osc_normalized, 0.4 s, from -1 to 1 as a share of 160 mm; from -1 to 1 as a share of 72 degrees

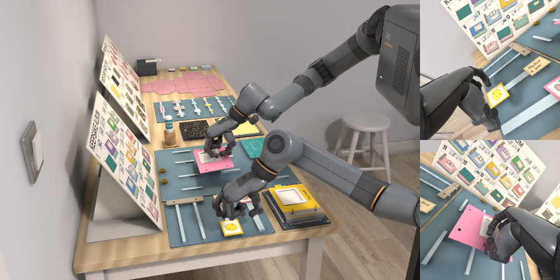R 582 -130 54, 3 2 -100, 100 6 3, 0, tips 17 36 108, 25 54 110, 6 44 68, -13 42 60. L 519 179 42, -2 0 -100, -97 -23 2, 34, tips 17 -12 112, 27 -81 113, 6 -44 75, -13 -40 66. Base. Camera 515 1028 649, 7 -90 -42, -100 -6 -3

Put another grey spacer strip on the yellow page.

[0.000, 0.000, 0.000, 0.000, 0.000, 0.000, 1.00, 0.006, 0.013, -0.012, 0.000, -0.013, -0.012, 0.000, -0.005, -0.008, -0.001, -0.001, -0.010, 0.089, 0.026, -0.082, -0.002, -0.009, 0.112, 0.29, 0.000, 0.000, 0.000, 0.000, 0.000, 0.000, 0.000, 0.000, 0.000, 0.000, 0.000, 0.000, 0.000, 0.000, 0.000]
